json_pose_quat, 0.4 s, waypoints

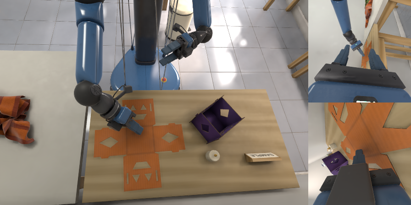R 619 -62 27, 33 63 -70, -32 -63 -71, 0. L 339 45 88, 57 -82 0, 0 0 -100, 59. Base. Camera 756 -59 620, -38 9 -92, 5 100 8
{"right": {"position": [0.619, -0.062, 0.027], "rotation": [0.373, -0.897, 0.220, -0.093], "gripper": 0.000}, "left": {"position": [0.339, 0.045, 0.088], "rotation": [0.211, -0.208, 0.674, -0.676], "gripper": 0.059}, "base": [0.000, 0.000, 0.000]}

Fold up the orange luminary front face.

{"right": {"position": [0.612, -0.062, 0.018], "rotation": [0.372, -0.897, 0.220, -0.093]}, "left": {"position": [0.339, 0.044, 0.045], "rotation": [0.211, -0.208, 0.675, -0.676]}}
